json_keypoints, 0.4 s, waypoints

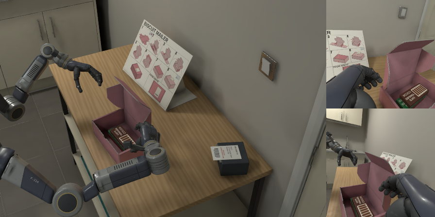R 584 -204 1038, -22 63 -74, 58 70 42, 72, tips 15 3 125, 21 90 126, 4 90 125, -13 91 122, -27 92 108. L 538 201 1021, 4 -72 -70, -98 11 -18, 72, tips 15 -3 125, 21 -90 126, 4 -90 125, -13 -91 121, -27 -90 109. Base. Camera 213 -1198 2092, 33 68 -65, 90 -44 0
{"right": {"points": [610.0, -279.9, 1126.9, 557.4, -236.1, 1018.2, 610.7, -172.0, 1057.1], "thumb": [15.1, 3.1, 124.6], "index": [21.2, 89.9, 125.5], "middle": [4.0, 90.2, 125.4], "ring": [-12.5, 90.7, 121.6], "little": [-27.5, 91.8, 108.3]}, "left": {"points": [533.4, 287.5, 1104.6, 493.4, 206.7, 1013.0, 583.4, 196.2, 1029.2], "thumb": [15.2, -3.1, 124.7], "index": [20.9, -90.5, 125.6], "middle": [3.8, -89.9, 125.3], "ring": [-12.7, -90.7, 121.4], "little": [-27.1, -90.3, 108.8]}, "base": [0.0, 0.0, 0.000]}

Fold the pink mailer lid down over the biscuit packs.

{"right": {"points": [614.3, -279.8, 1124.6, 561.4, -236.2, 1015.9, 614.9, -171.8, 1054.9], "thumb": [15.2, 3.1, 124.6], "index": [21.2, 90.1, 125.5], "middle": [4.0, 90.4, 125.5], "ring": [-12.5, 90.9, 121.6], "little": [-27.4, 92.0, 108.7]}, "left": {"points": [537.7, 287.5, 1102.4, 497.4, 206.7, 1010.9, 587.7, 196.2, 1026.9], "thumb": [15.4, -3.1, 124.7], "index": [20.9, -90.6, 125.6], "middle": [3.8, -90.1, 125.4], "ring": [-12.6, -91.0, 121.4], "little": [-27.5, -92.1, 108.6]}, "base": [59.9, -1.7, 0.002]}
